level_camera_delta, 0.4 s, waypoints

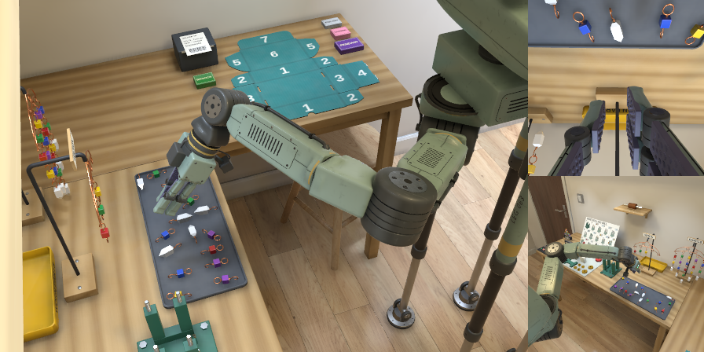R -234 819 756, -56 81 -19, 31 0 -95, 19. Base. Camera 983, -3 71 71, 100 4 0

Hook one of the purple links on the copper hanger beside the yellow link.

R544556519501528438500 B500500500
